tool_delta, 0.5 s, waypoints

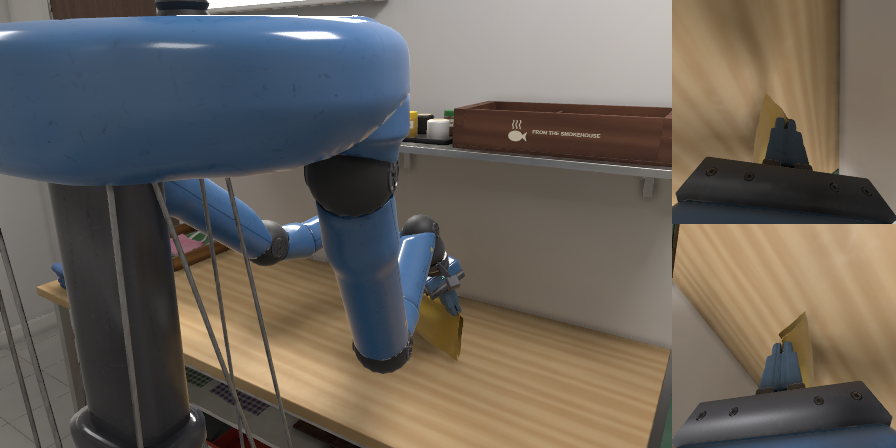R 261 570 1142, 39 90 19, -81 44 -39, 3. L 160 573 1354, 40 90 19, 81 -44 38, 3. Base. Camera 724, -1 30 95, 100 2 0

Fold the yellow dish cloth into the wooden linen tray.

R500509499502500500499 L500492498498500500497 B500500500
